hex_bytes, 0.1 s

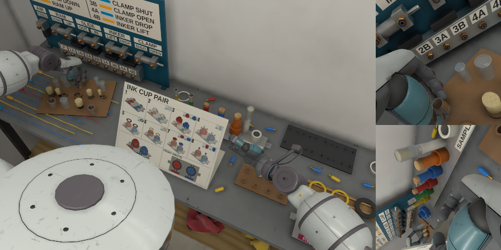R 146 869 611, -82 -26 51, 5 86 50, 11, tips 24 36 133, 26 80 136, 9 55 93. L -501 1017 1028, 0 100 0, -36 0 -93, 15, tips 22 -39 153, 34 -76 155, 9 -74 154. Base. Camera 1059, 0 80 61, 100 -1 0

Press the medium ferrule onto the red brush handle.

800800800800800800E78800800800800800800800800800804803758800800800FF18008008007F880D7F48018107F6800800800
